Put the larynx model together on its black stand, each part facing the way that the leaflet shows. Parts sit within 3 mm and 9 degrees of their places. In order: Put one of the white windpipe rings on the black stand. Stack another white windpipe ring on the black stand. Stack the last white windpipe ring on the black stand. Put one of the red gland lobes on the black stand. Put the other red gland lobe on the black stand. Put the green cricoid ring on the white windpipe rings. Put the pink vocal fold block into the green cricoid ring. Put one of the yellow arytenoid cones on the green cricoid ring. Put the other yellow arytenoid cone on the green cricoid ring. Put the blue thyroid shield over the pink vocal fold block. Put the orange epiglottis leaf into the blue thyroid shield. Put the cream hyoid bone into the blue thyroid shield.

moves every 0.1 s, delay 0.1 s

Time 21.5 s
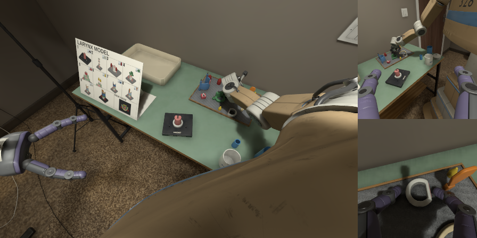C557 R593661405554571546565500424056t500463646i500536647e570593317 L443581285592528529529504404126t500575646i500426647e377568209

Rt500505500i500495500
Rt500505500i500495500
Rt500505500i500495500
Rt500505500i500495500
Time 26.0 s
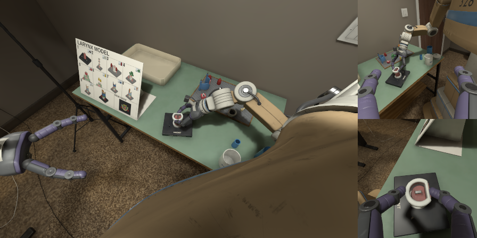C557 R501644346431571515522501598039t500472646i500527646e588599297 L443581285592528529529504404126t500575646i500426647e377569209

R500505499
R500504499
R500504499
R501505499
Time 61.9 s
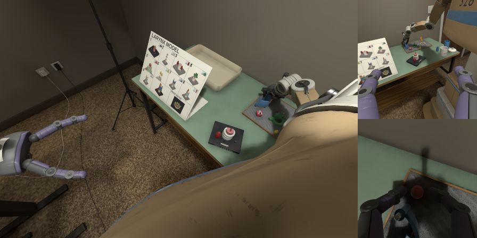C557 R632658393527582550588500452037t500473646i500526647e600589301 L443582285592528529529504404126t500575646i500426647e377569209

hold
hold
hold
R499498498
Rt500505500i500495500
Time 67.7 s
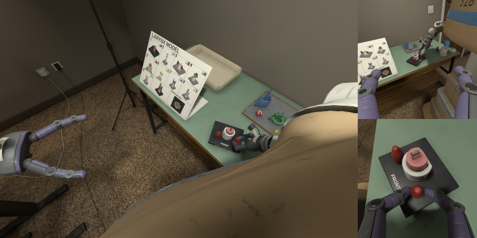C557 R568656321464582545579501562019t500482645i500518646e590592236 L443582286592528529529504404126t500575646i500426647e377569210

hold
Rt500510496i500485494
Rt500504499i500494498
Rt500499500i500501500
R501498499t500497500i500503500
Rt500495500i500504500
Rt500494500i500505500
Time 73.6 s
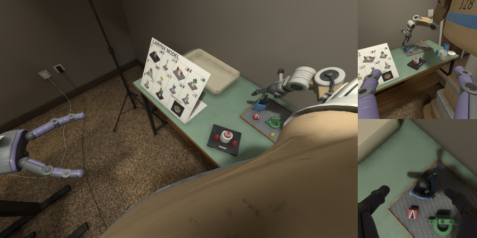C557 R613643380504588547600500491099t500442646i500557647e606589293 L442580286592528529529505404126t500575646i500426647e378570210

R500478498e493484502 L500478498e502481502
R499477499e492484503 L500478498e502480503
R500478499e490485503 L500479498e502480503
R499481499e489485502 L499482498e502481502
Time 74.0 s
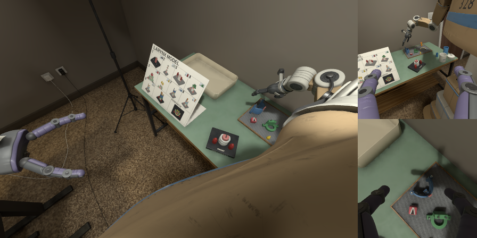C557 R613643380504588547600500491099t500442646i500557647e603591293 L443580286592528529529504404126t500575646i500426647e378571211

R500489498e490492501 L499490498e502488502
Re492498501
R500499498
L500498499
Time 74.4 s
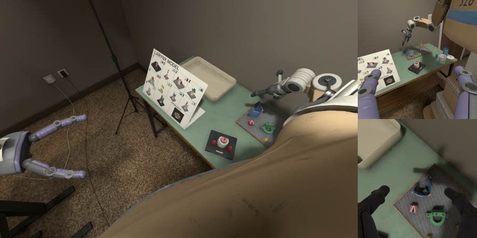C557 R613645380504588547600500491099t500442646i500557647e599594294 L442582286592528529529504404126t500575646i500426647e379572211

hold
hold
B494500500
B481499500
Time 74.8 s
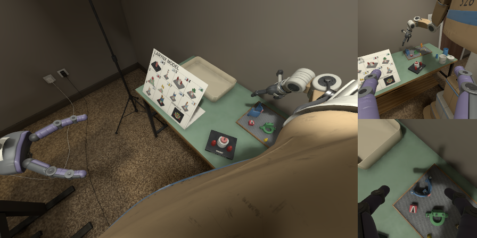C557 R613645380504588547600500491099t500442646i500557647e599594294 L442582286592528529529504404126t500575646i500426647e379572211

B465497500
B452496500
B446496501
B448496501
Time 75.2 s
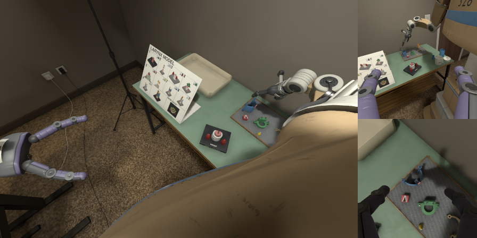C558 R614645379504588547600500490099t500442646i500557647e598594294 L443582284592528529529505404126t500575646i500426647e378573212

B456497500
B472498500
hold
hold
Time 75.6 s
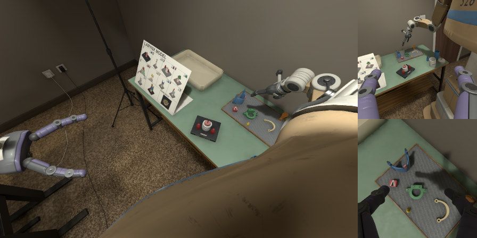C557 R613645381504588547600500491099t500442646i500557647e597594296 L442581287591528529529505405126t500575646i500426647e377572214

hold
hold
hold
R502506495503500500500 L502498495
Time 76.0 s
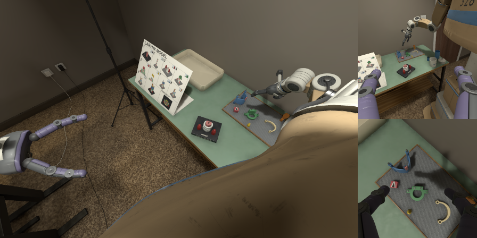C558 R614645380505588547600500491099t500442646i500557647e599594293 L442582286592528529529504404126t500575646i500426647e380572211

R501514495504500500500
R501516496502500500500
R501513498498500500500
R500520498
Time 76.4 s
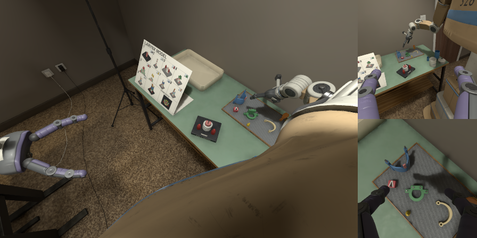C557 R614651379504587549600501491099t500442646i500557647e598596290 L442582286592528529529504404126t500575646i500426647e379572211

R500528498498500500500
R500534497
R500534498
R499532499
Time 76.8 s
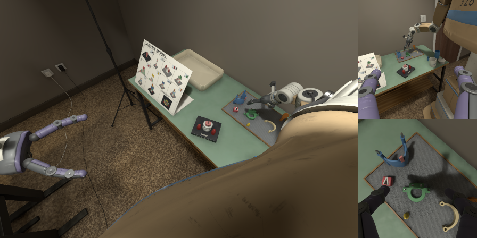C557 R614663379504589546600501491099t500442646i500557647e597596291 L442582286592528529529504404126t500575646i500426647e379572211

R499527499
R500515499
R500504498
hold
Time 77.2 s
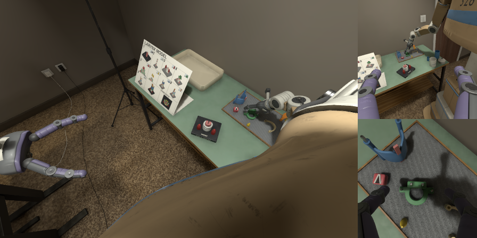C557 R614673379504588547600500491099t500442646i500557647e596596293 L442582286592528529529504404126t500575646i500426647e379572211

hold
hold
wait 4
R500508499
R500517500
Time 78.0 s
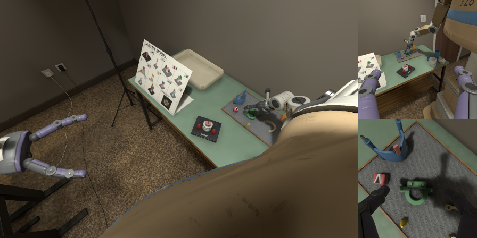C557 R614673379504588547600500491099t500442646i500557647e596596293 L442582286592528529529504404126t500575646i500426647e379572211

R499521501
R499520500
R500519499
R500515499
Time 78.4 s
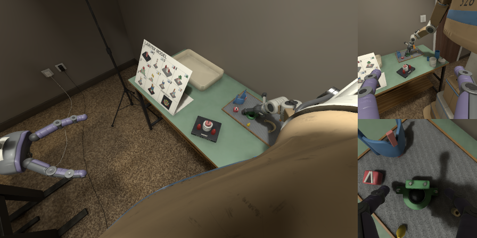C557 R614682379504588547600501491099t500442646i500557647e594596297 L442582286592528529529504404126t500575646i500426647e379572211

R500508499
hold
R500498498
hold
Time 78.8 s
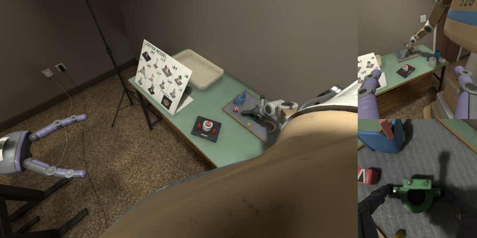C557 R614686380504588547600500491099t500442646i500557647e592594302 L442582286592528529529504404126t500575646i500426647e379572211

hold
Rt500509500i500495500
hold
Rt500507500i500495500
Rt500501500i500495500
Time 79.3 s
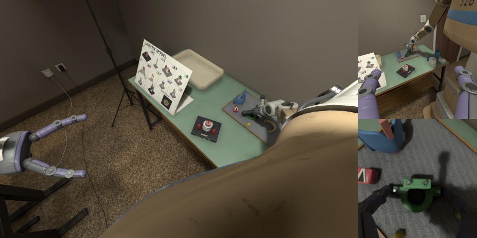C557 R614686379504588547600500491089t500448646i500554647e592595301 L442582286592528529529504404126t500575646i500426647e379572211

Ri500495500
Ri500495500
Rt500502500i500501500
Rt500504500i500493500
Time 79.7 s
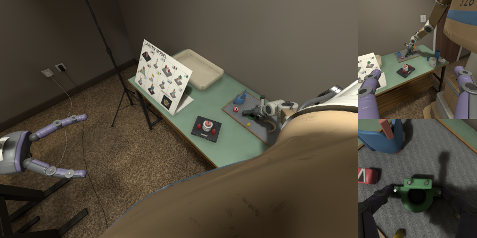C557 R614686379504588547600500491084t500450646i500550647e592595301 L442582286592528529529504404126t500575646i500426647e379572211

Rt500509500i500485500
Rt500513500i500477499
R499496499t500513500
R495486498500501500500t500516499i500478498
R488475495500502500500
R473473489501503500500e495516463
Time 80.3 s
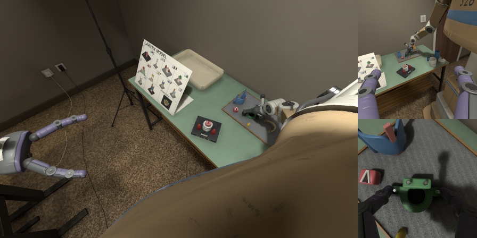C557 R613683379504588546599500490081t500450646i500547647e593596299 L442582286592528529529504404126t500575646i500426647e379572211

R459478485501504500500e487517463
R451481483500505500500e481516467
R448482483500506500500
R450483484500506500500
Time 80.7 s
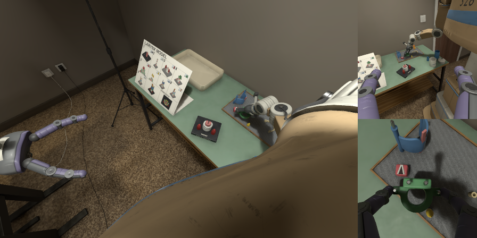C557 R596674374508588546599500483081t500450646i500547647e588602284 L442582286592528529529504404126t500575646i500426647e379572211

R451483484501505500500
R451482484501505500500e491504484
R450482483500505501500e498501491
R451483484500505501500
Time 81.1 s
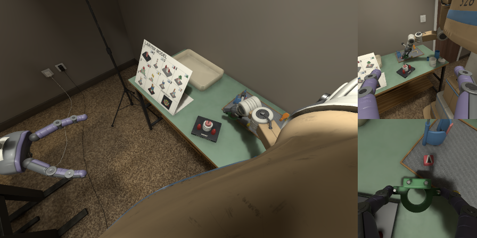C557 R576667367512588546597500476081t500450646i500547647e582606274 L442582286592528529529504404126t500575646i500426647e379572211

R451483485500505500500
R450483484500506500500
R451485484500506501500
R455492484500505501500
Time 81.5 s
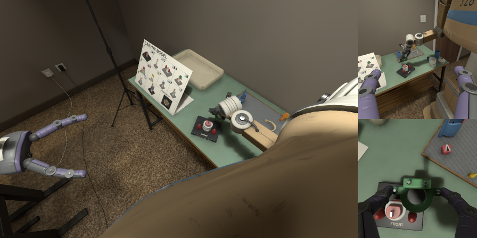C557 R556661360515588545595500468081t500450646i500547647e587604279 L442582286592527529529504404126t500575646i500426647e380572211

R462500487500504500500
R478511492
R491518497
R498514498
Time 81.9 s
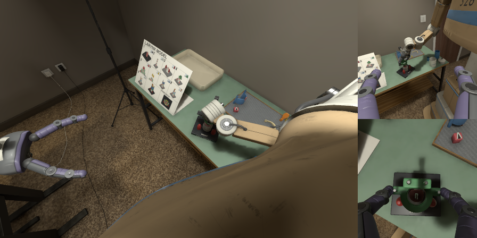C557 R543663356517588545593500463081t500450646i500547647e587600294 L443582286592528529529504404126t500575646i500426647e380572211

hold
R501499500500500500500
hold
hold
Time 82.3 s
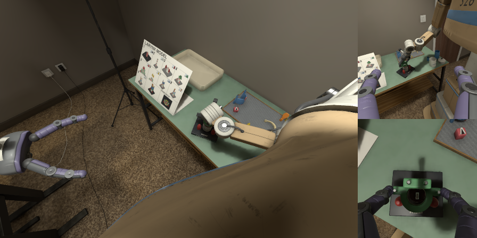C557 R543666356517588544593500463081t500450646i500547647e585602292 L442582286592528529529504404126t500575646i500426647e380572211

R501500500499500501500
R502502500
R503504500499500500500
R502505500
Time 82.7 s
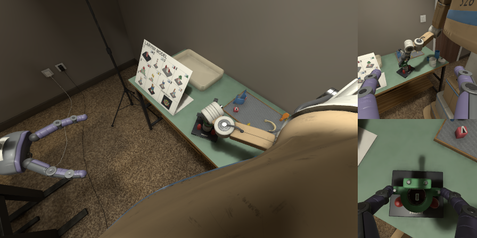C557 R543667356516589543593501463081t500450646i500547647e584603290 L443582286592528529529504404126t500575646i500426647e380572211

R501505499
R500504499
R500505499
R500505499
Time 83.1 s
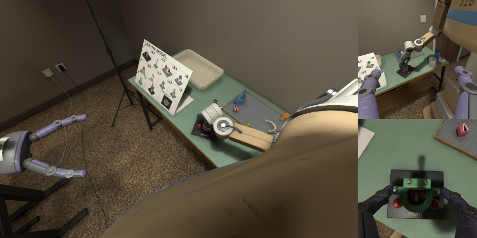C557 R543669356517589543593500463081t500450646i500547647e583604289 L443582286592528529529504404126t500575646i500426647e380572211

R501504499e498501500
R501503499e499500501
Re499500501
hold
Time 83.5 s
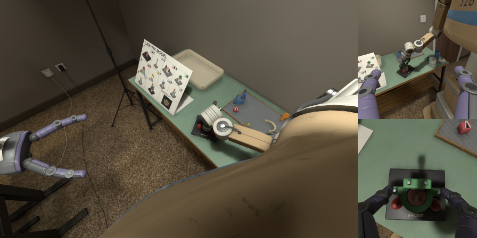C557 R543671356517589543593500463081t500450646i500548647e582604289 L443582286592527529529504404126t500575646i500426647e380572211

R501499499
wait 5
R501498500t500508500i500489499
Rt500501500i500500501
R501497500t500498500i500502500
R501495499t500496500i500504500
R501483499t500494500i500506500
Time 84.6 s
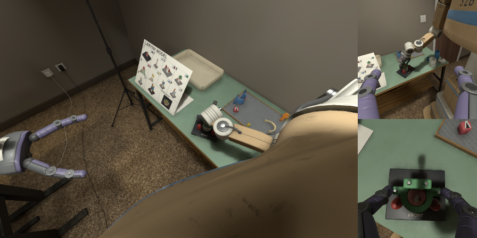C557 R543671356517589543593500463084t500449646i500550647e583604288 L443582286592527529529504404126t500575646i500426647e380572211

R500472499
R500467500t500498500
R500471499
R500482498
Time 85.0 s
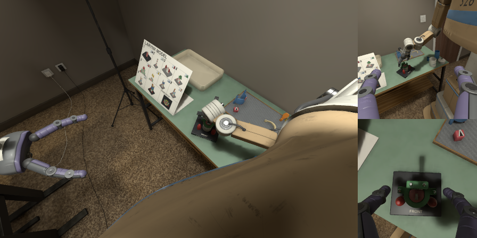C557 R543662357517589543593500463095t500443646i500555647e586601292 L442582286592527529529504404126t500575646i500426647e380572211

hold
hold
R501499500
hold
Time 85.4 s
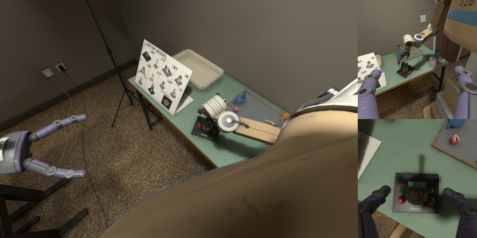C557 R543657356517589543593500463095t500444646i500555647e588600294 L442582286592527529529504404126t500575646i500426647e380572211

hold
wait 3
R501499500
hold
hold
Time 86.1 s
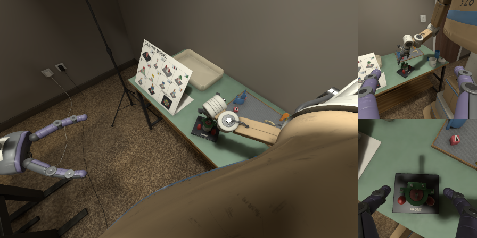C557 R544658357517589543593500463095t500444646i500555647e588600294 L443582286592528529529504404126t500575646i500426647e380572211

hold
R511492506501499500500t500514500i500490499
R523485514502497500500
R534486521503496499500t500512500i500489500
R543489527503495499500i500488500
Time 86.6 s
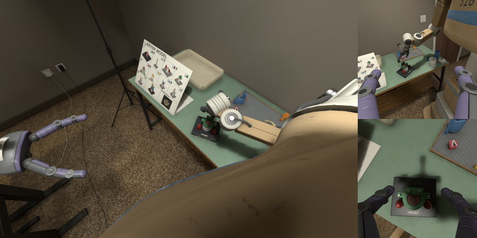C557 R548655360516588544594501465078t500454646i500548646e589601291 L443582286592527529529504404126t500575646i500426647e380572211

R549492531501494499500i500488500
R551493530498494499500t500502500i500488500
R547493529492495501500t500507500i500489500
R542494527486496502500t500512500i500495500
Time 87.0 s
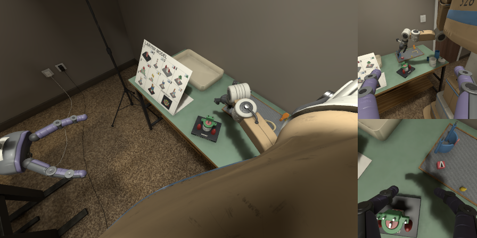C557 R566651372513588545596500472061t500458646i500536646e575607280 L442582286592528529529504404126t500575646i500426647e379572212

R535495523482496504500t500508500i500499500
R533494522481496504500i500493499
R530493521481496505500t500503500i500498500
R529493520482497504500t500505499i500493499
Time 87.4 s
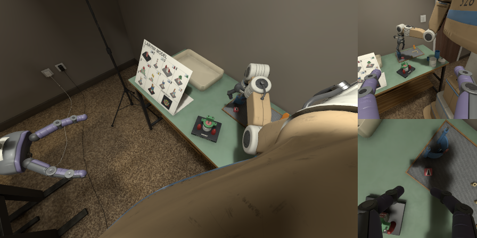C557 R581650381506597524598499479046t500468646i500530647e566603300 L443582286592528529529504404126t500575646i500426647e380572211

R525493517484497503500t500503500i500501500
R520494513488498502500t500501500
R511496505493499502500
hold
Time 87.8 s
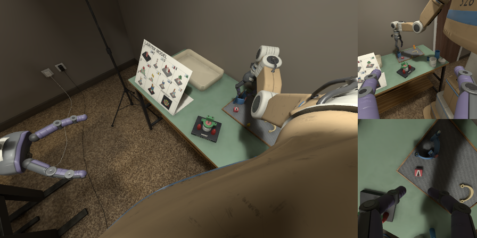C557 R591648388501600502599500483039t500472646i500527646e573589321 L443582286592528529529504404126t500575646i500426647e379572211

hold
hold
hold
hold
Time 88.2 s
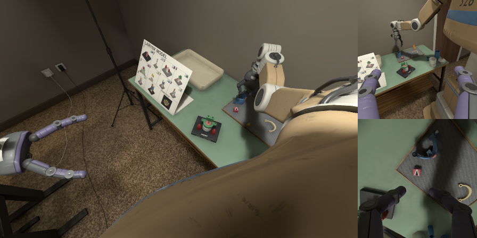C557 R592648389500600500599500483040t500472646i500528646e575587323 L443582286592528529529504404126t500575646i500426647e379572211

hold
R499498498
hold
R499498498
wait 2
R499500498 L500501498
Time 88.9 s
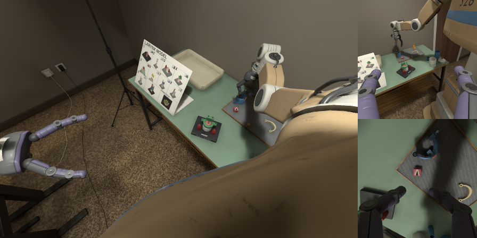C557 R592648388500600500599500483040t500472646i500528646e574587323 L443582286592528529529504404126t500575646i500426647e379572211

R500506498e499507501 L500506498e501508503
R500514498e498515502 L500514498e501517503
R499521499e497520502 L500522498e502523503
R499525499e497520503 L500527499e502525502
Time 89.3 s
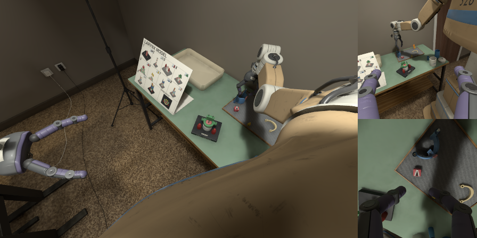C557 R592649388500600500599500483040t500472646i500528646e574587323 L443582286592528529529504404126t500575646i500426647e380573211

R500523499e497520503 L500524499e502524502
R500522498e497521503 L500522498e501523502
R500519498e498520502 L500520498e500522502
R500519498e498520502 L500520498e501522502
